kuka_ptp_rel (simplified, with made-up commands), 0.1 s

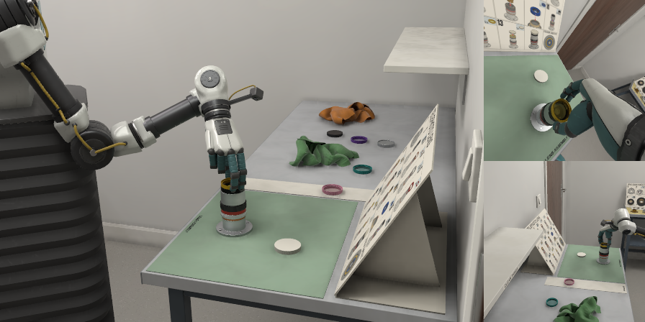R joints 20 -2 93 -42 -108 76, 445 -324 121, 0 0 -100, 0 -100 0, 52, tips 14 12 124, 24 79 125, 6 80 125, -10 43 56, -22 42 51. Torso joints 404. Base. Camera 159 -1483 604, 24 91 -34, 96 -27 -3

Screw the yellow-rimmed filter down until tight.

PTP_REL {A1 -2.66, A2 1.21, A3 4.19, A4 4.12, A5 4.27, A6 -8.68}
GRIP(60.3)
SET_thumb({thumb_x 1.0, thumb_y 1.0, thumb_z 0.0})
SET_ring({ring_x 0.0, ring_y -2.0, ring_z 3.0})
SET_little({little_x 1.0, little_y -1.0, little_z 4.0})
